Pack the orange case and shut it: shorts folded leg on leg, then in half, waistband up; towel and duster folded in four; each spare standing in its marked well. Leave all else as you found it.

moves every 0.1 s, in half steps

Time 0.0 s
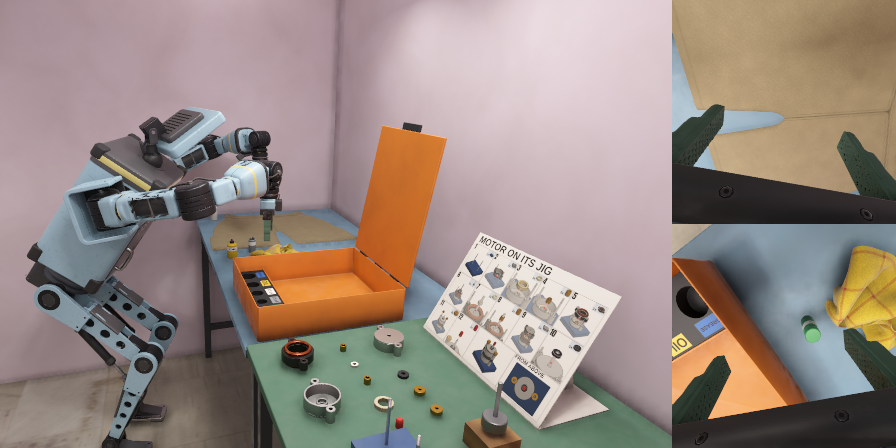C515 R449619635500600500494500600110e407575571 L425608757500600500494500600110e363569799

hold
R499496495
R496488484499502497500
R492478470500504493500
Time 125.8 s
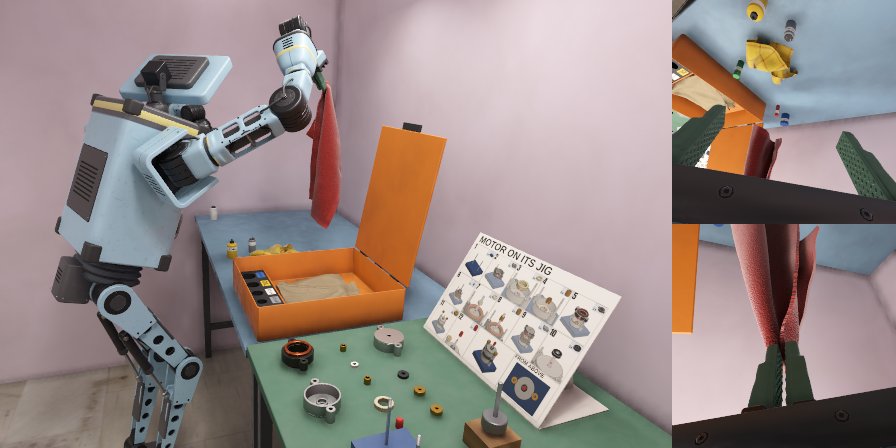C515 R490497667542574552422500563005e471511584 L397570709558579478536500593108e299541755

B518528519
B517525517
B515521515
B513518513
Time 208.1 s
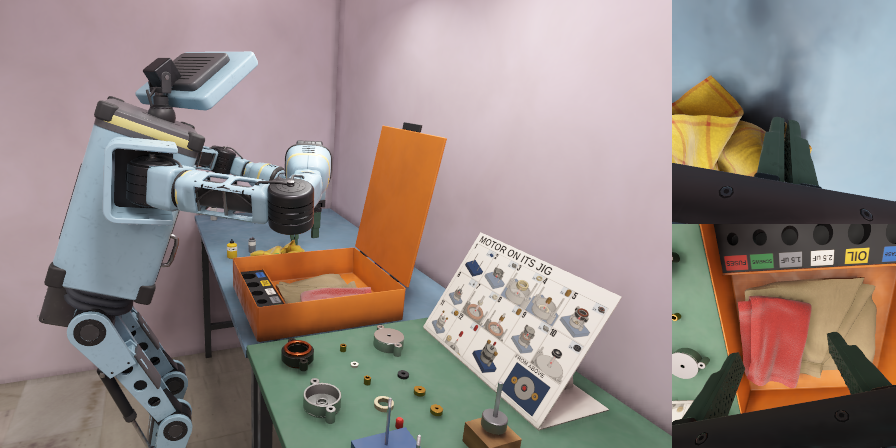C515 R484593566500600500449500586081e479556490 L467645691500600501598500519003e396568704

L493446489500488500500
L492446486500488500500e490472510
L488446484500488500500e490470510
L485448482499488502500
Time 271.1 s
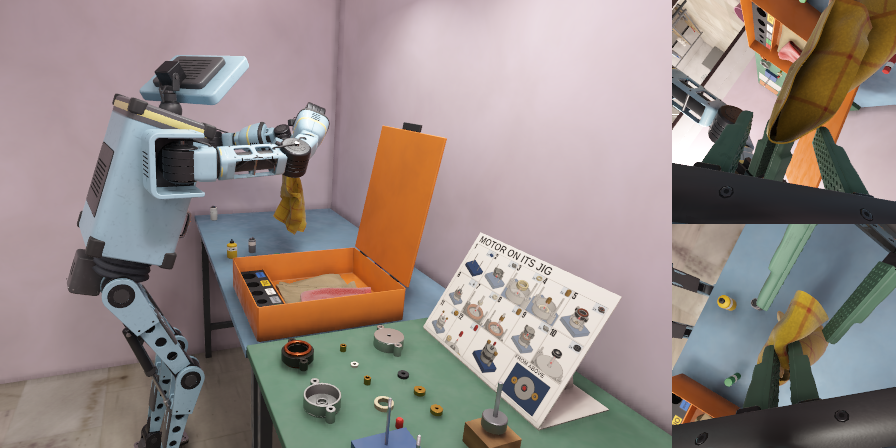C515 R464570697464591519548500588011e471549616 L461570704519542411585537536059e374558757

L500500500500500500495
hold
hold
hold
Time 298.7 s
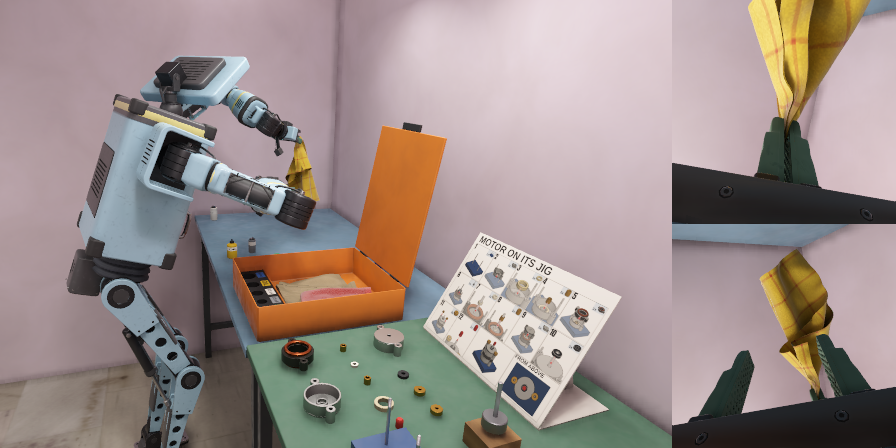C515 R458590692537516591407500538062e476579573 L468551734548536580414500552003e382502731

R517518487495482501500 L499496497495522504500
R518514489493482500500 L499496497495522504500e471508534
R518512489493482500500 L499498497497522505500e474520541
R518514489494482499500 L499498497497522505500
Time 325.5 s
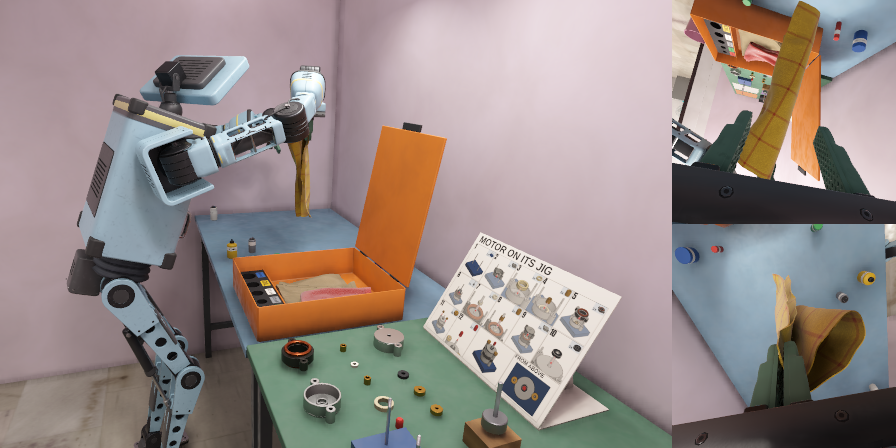C515 R478542681498600508404501473003e469522608 L458559720538550422590500544061e364555762

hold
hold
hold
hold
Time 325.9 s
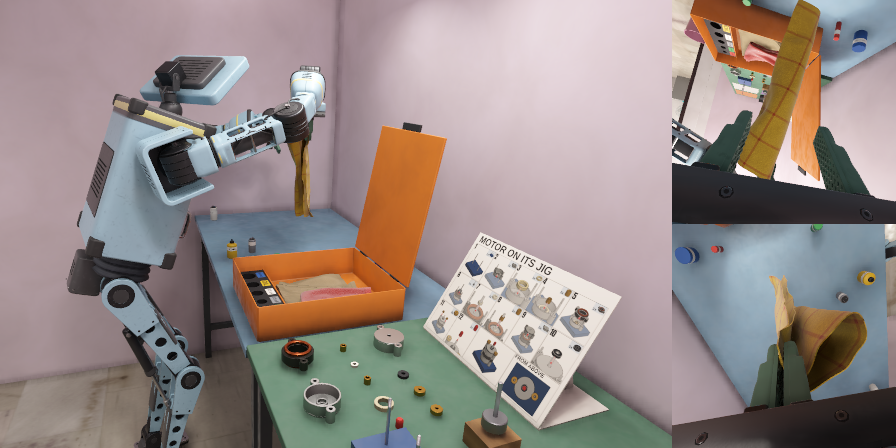C515 R478542681498600508404501473003e469522608 L458559720538550422590500544061e364555762

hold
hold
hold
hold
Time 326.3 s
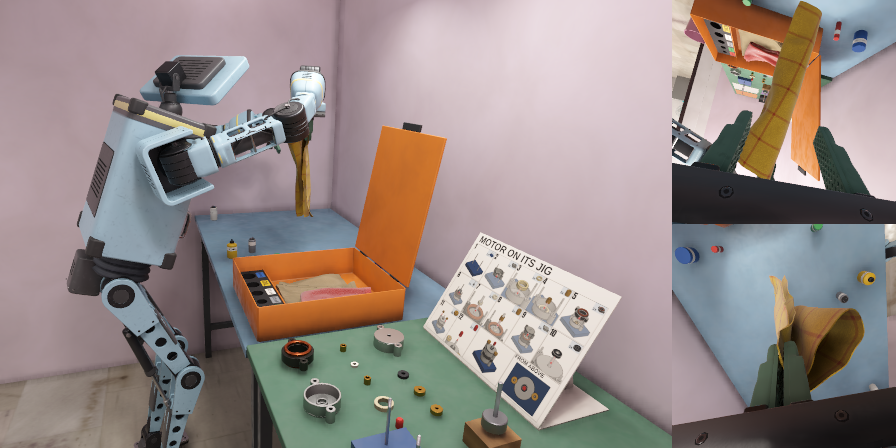C515 R478542681498600508404501473003e469522608 L458559720538550422590500544061e364555762

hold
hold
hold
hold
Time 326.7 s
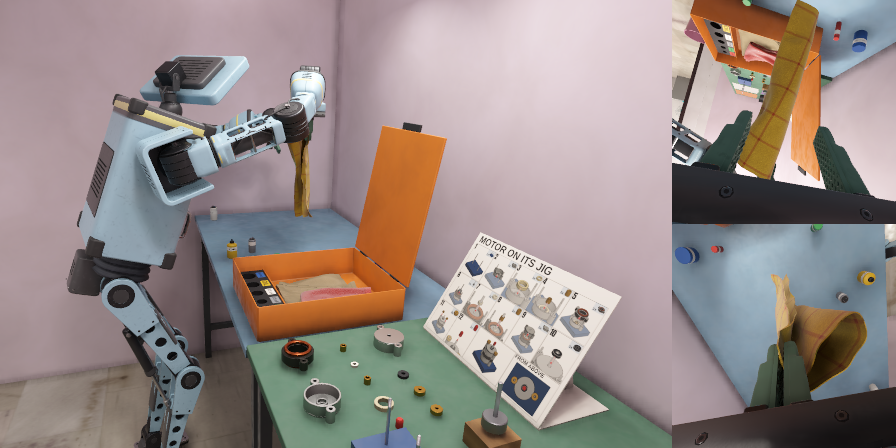C515 R478542681498600508404501473003e469522608 L458559720538550422590500544061e364555762

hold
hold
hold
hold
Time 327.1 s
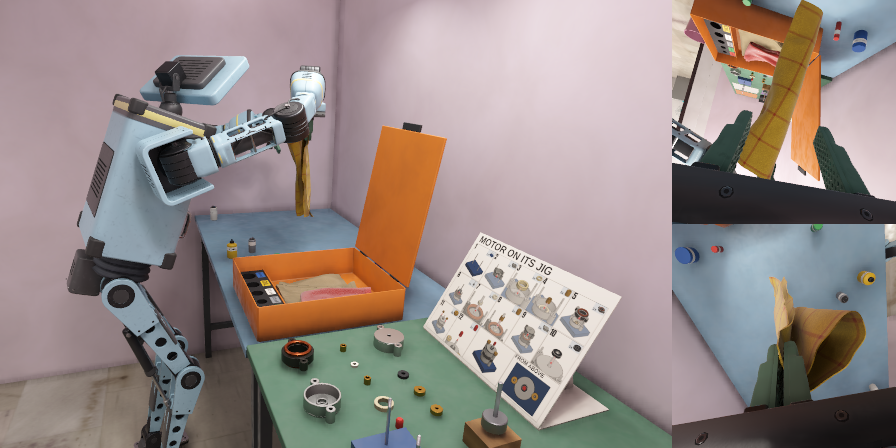C515 R478542681498600508404501473003e469522608 L458559720538550422590500544061e364555762

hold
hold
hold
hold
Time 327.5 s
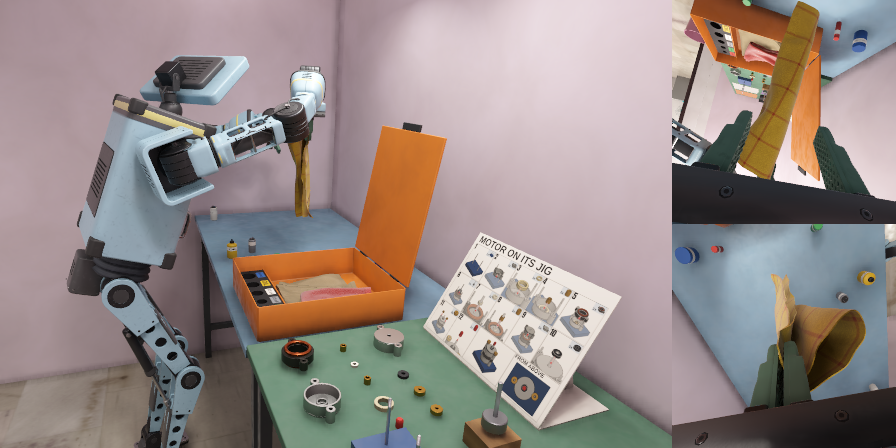C515 R478542681498600508404501473003e469522608 L458559720538550422590500544061e364555762

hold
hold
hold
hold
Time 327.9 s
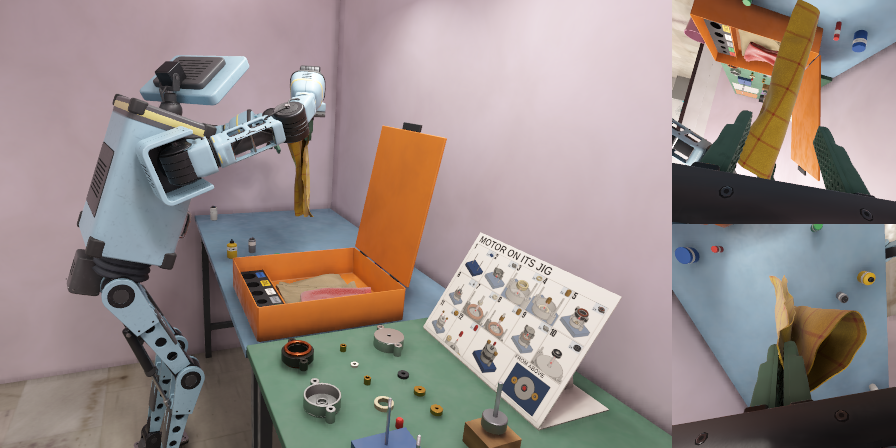C515 R478542681498600508404501473003e469522608 L458559720538550422590500544061e364555762

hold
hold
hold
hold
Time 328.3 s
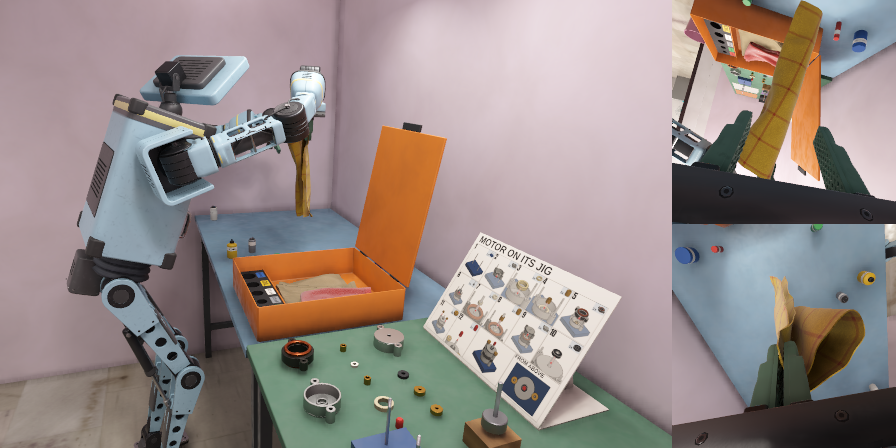C515 R478542681498600508404501473003e469522608 L458559720538550422590500544061e364555762

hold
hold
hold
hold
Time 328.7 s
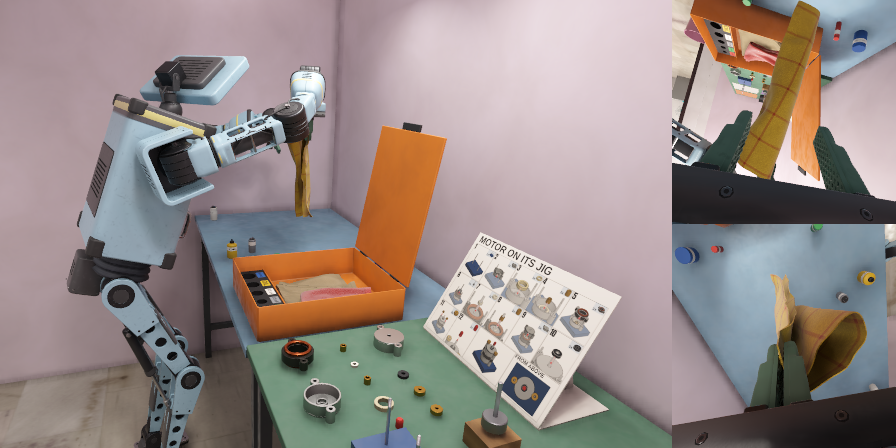C515 R478542681498600508404501473003e469522608 L458559720538550422590500544061e364555762

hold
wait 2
R500500500500504500500 L498498499
R500502500500508500500e499490495 L498498496500498500500
R500502500499516502500e496484491 L499496495500494500500
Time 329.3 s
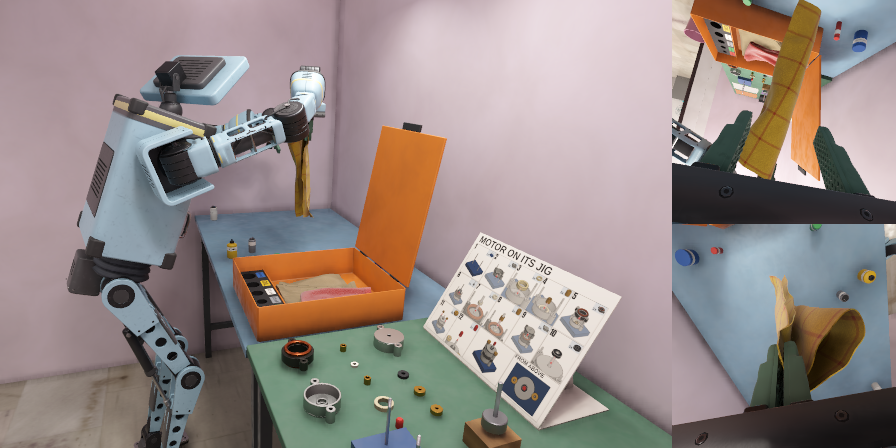C515 R478543681499600508403501476003e469521607 L458559720538550422590500544061e364555763

R500502500499522502500e495480493 L497494494500492500500
R500504500499526502500e495480493 L495494493500492500500
R500504500500528500500 L493494492500490500500
R500506500497530501500 L494496490502490501500
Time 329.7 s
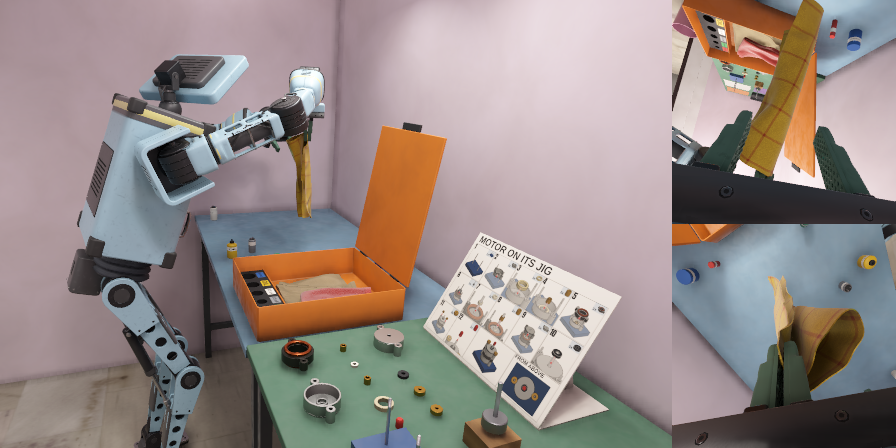C515 R478543681499600508400500494003e468517606 L457558718543550425586500550061e361554764

R500506500497530501500 L494494490502490501500
R500504500497530501500 L495490493500490500500
R500504500499530502500 L495492493500490500500
R500504500499530502500 L494494490500490500500
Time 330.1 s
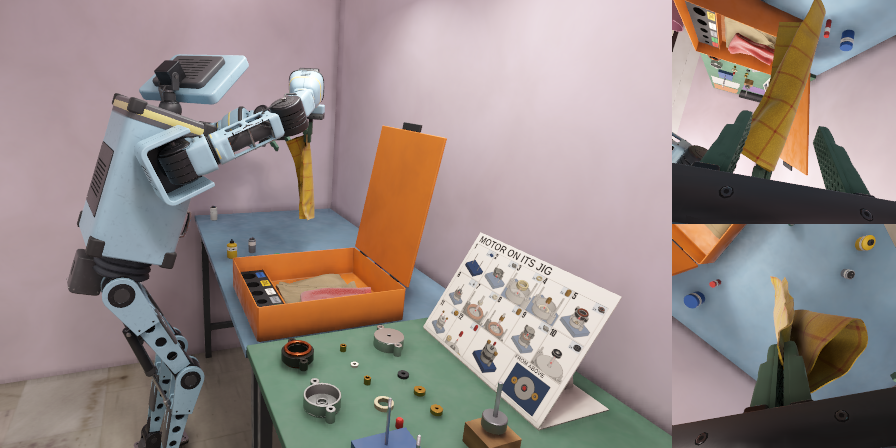C515 R478544681500600506401499517003e468517606 L456556716549551429582500557061e357553765

R500504500497530501500 L494494490500490500500
R500504500497530501500e496492500 L495494493502490501500e491498504
R500504500500530500500 L495492493502490501500e485490505
R500504500500530500500 L494492490500490500500
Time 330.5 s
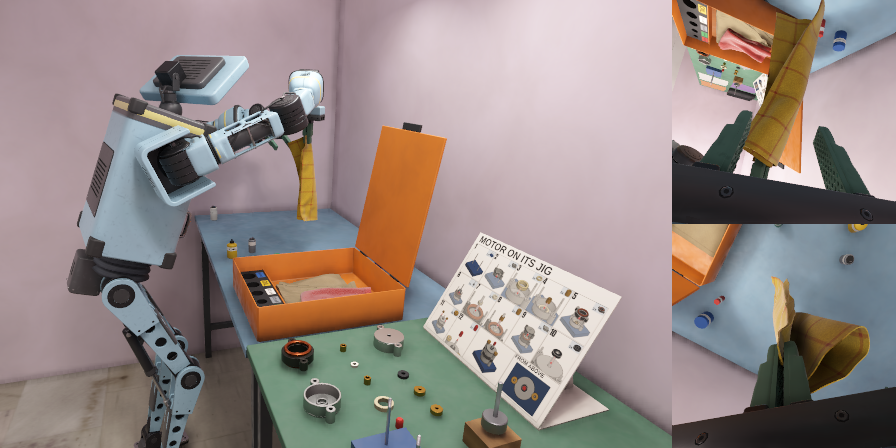C515 R478545681500600505408499539003e468517606 L455555714554552433578500563061e355551766

R500504500497530501500 L494492490501490498500
R500506500497530501500 L493494492500490500500
R500506500497530501500 L495494493500490500500
R500504500499530502500 L495494493502490501500
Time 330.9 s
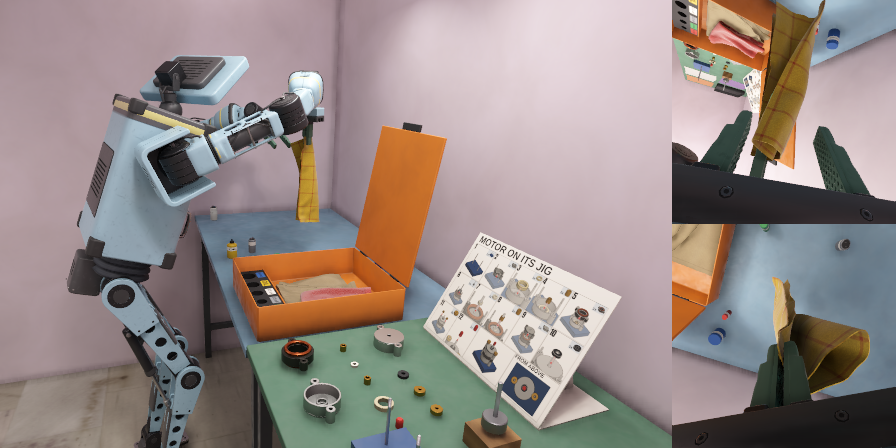C515 R478546681501600503419499559003e467516607 L454553712559552438573500569061e352549767

R500504500499530502500 L494494490502490501500
R500504500499530502500 L494492490500490500500
R498506499497530501500 L493494492500490500500
R500506500497530501500e494490499 L495494493500490500500
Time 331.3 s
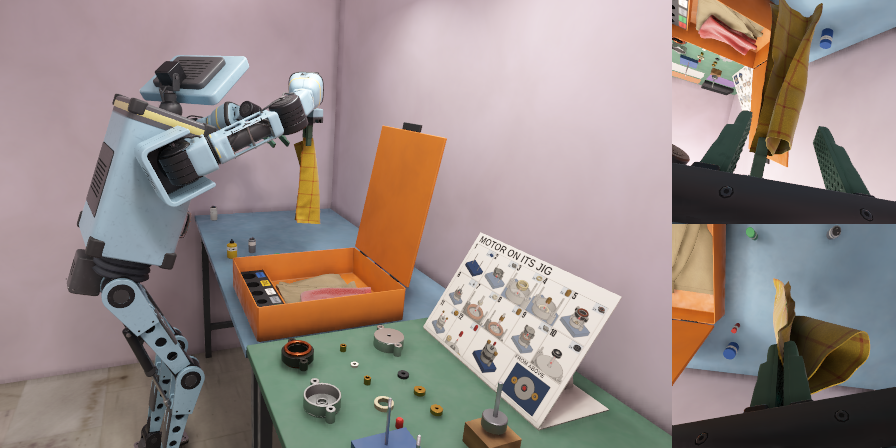C515 R478547681500600502434499575003e467517607 L452552710563552443567500574061e349547767

R500504500498530499500 L495492493502490501500
R500502500500528500500 L495494493502492501500
R498502499499524502500 L495492493500492500500
R500502500499518502500 L496498495500494500500
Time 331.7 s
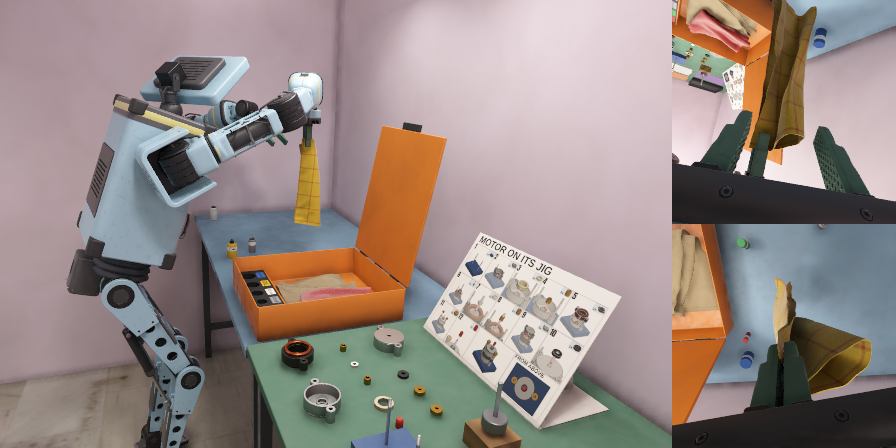C515 R478548681500600501451499587003e467515607 L451550708567553447562500578061e348545767

R500502500500512500500 L498498496500496500500
hold
R500500500500502500500
hold
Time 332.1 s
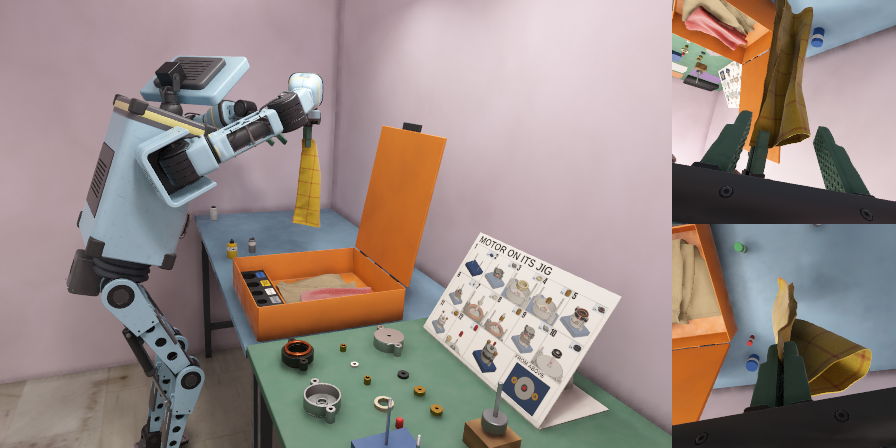C515 R478549681500600501456499590003e467515607 L451550708568553449561500580061e348545767

hold
hold
hold
hold
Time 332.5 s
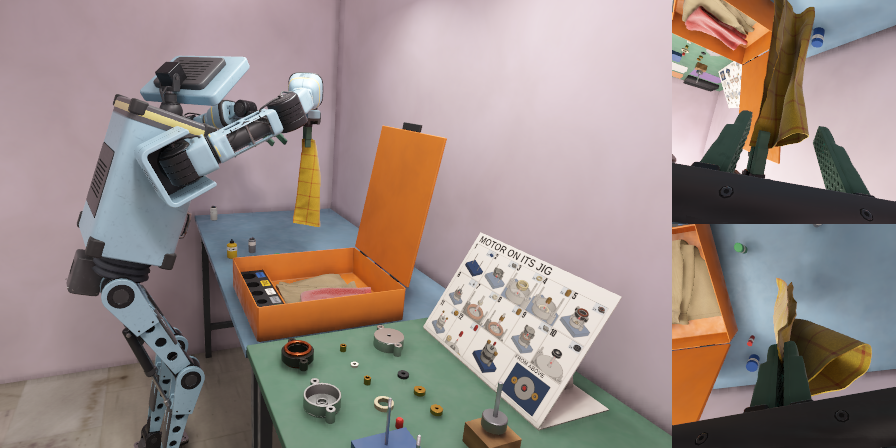C515 R478549681500600500456500590003e467515607 L451550708568553449561500579061e348545767

hold
hold
hold
hold
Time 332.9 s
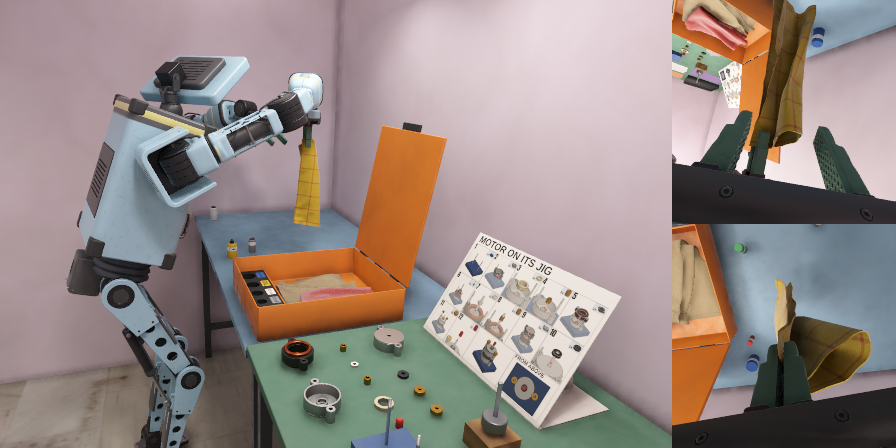C515 R478549681500600500456500590003e467515607 L451550708568553449561500579061e348545767

hold
hold
hold
hold
L505498499502500501500
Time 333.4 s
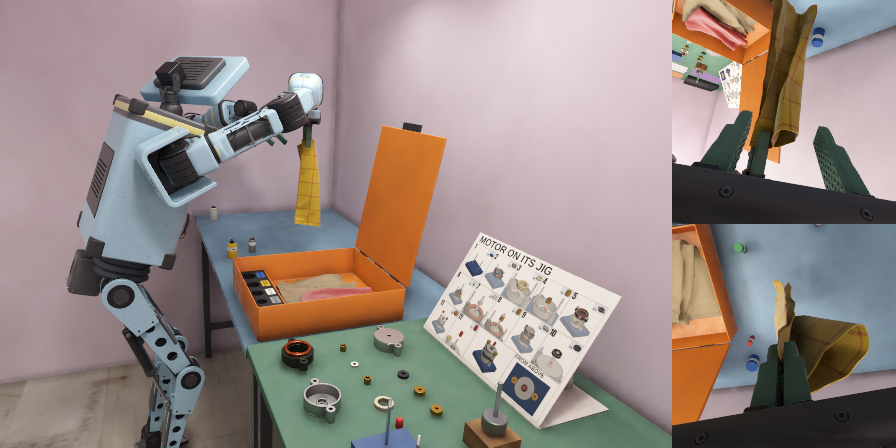C515 R478549681500600500456500590003e467515607 L451550708568553449561500579061e348545767

L512496495502502504500
L520496493502502504500e526482492
L528496491502502504500e534484489
L534494489504502505500
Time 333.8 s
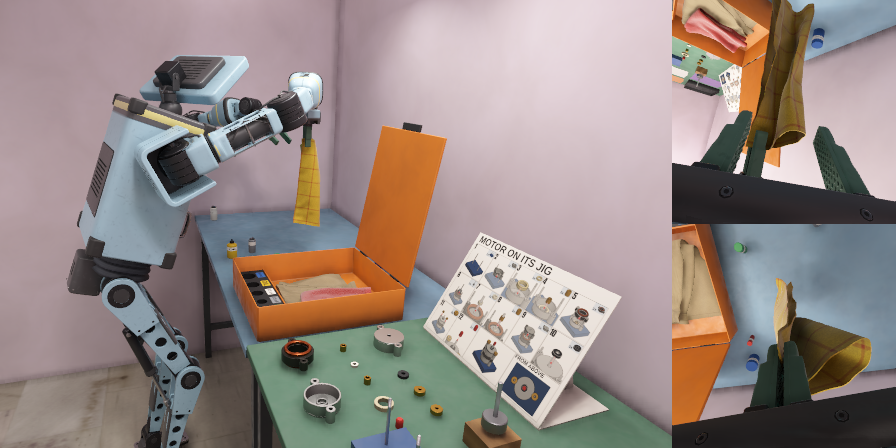C515 R478548681500600500456500590003e466515607 L456549706565556449562500578061e353542766

L535498488505504507500
L534496485505504507500
L532498484506504506500
L530500485506504506500
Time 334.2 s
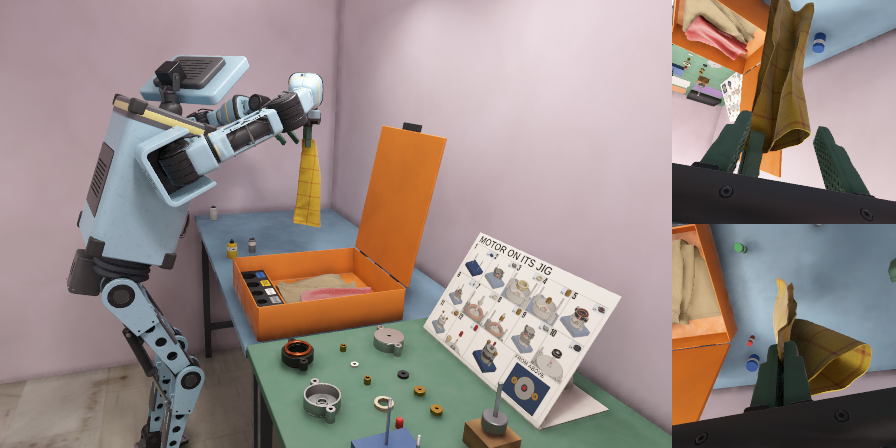C515 R478549681500600500456500590003e466515607 L463549703560561449565500576061e363540762

L530502485506502506500
L528504484504502505500
L526504483502502504497
L524512482
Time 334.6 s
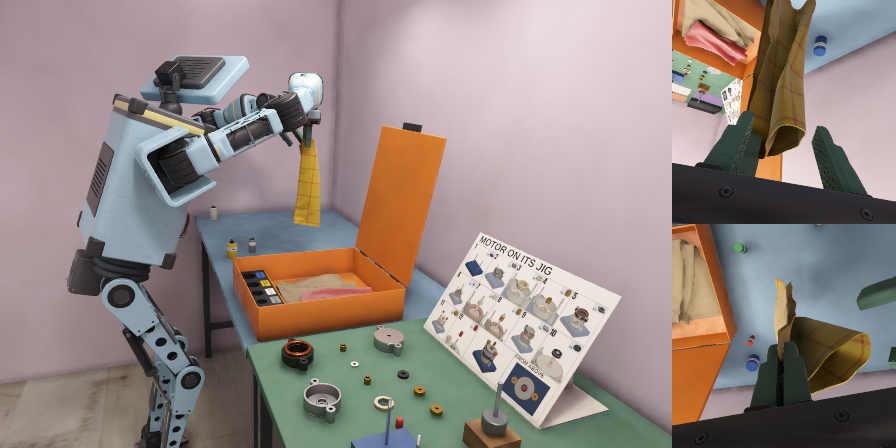C515 R478549681500600500456500590003e466515607 L469550700557565450566500575058e371538758

L523520481
L519526483e513504494
L515524486
L511518488
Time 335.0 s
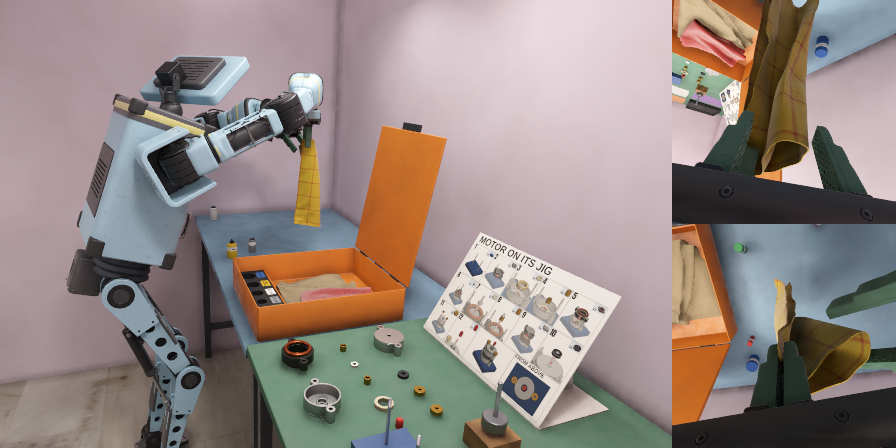C515 R478549681500600500456500590003e467515607 L473555696557565450566500575058e375539756

L508512491
L503508495
hold
hold
hold
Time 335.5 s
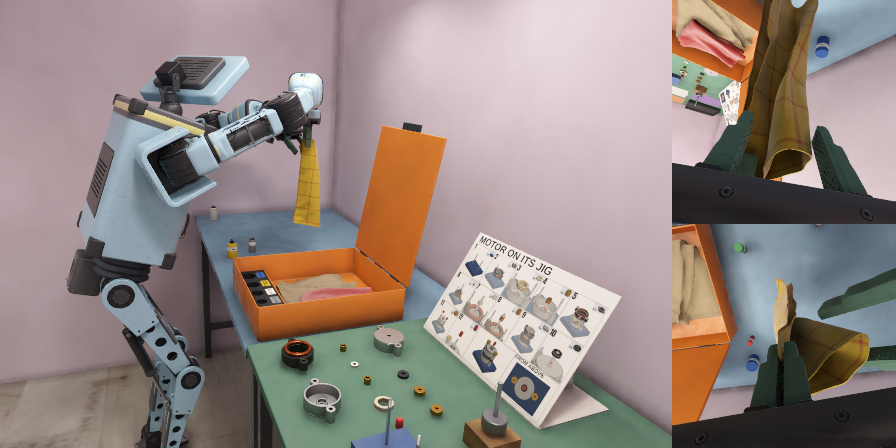C515 R478549681500600500456500590003e466515607 L474556695557565450566500575058e376540756

L500500500500504500496
L500500500500508500493
L500500500500508500500
L501500503498508499500
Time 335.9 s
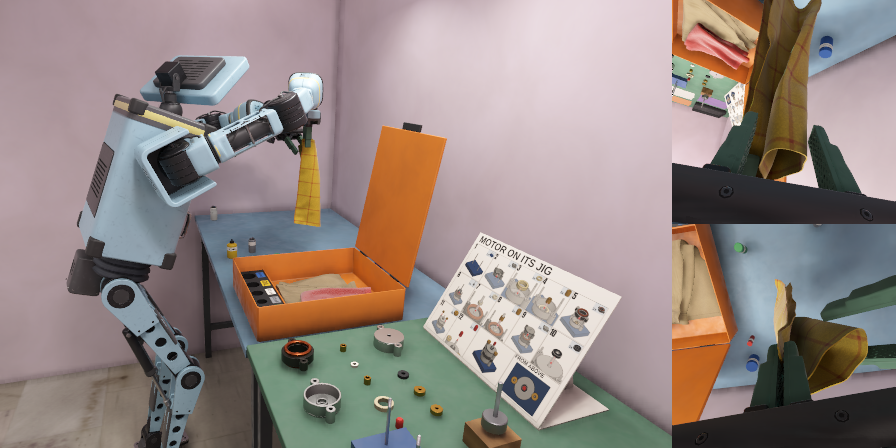C515 R478549681500600500456500590003e466515607 L474556695555565447569500572051e377541755

L500500500498510499500
L500500500500510500495
L500500500500508500500
L500500500500508500497
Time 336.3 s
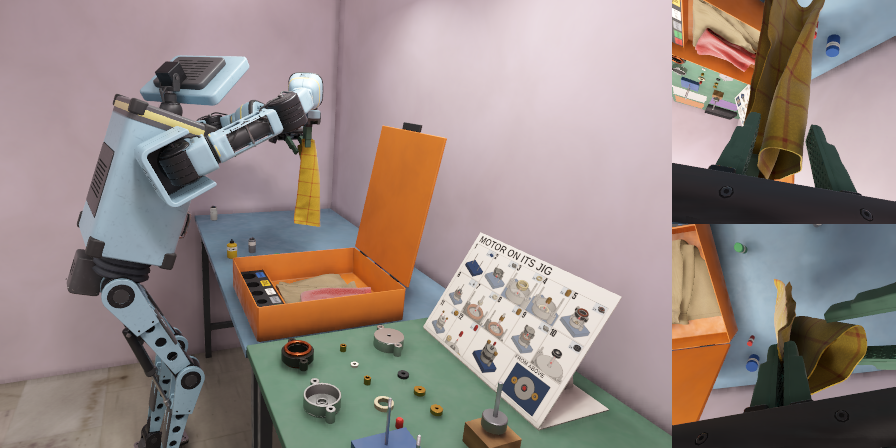C515 R478549681500600500456500590003e466515607 L474556695552564443574500568046e378542755

L500500500500508500500
L500498500500508500494
L498500499500508500500
L498500499500508500500
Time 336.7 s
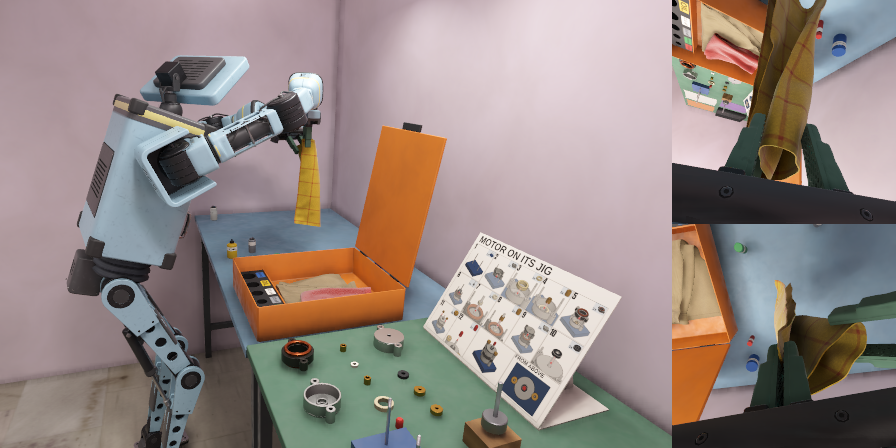C515 R478549681500600500456500590003e466515607 L474556695548564440578500563037e379543754

hold
hold
hold
L500500500500500500490
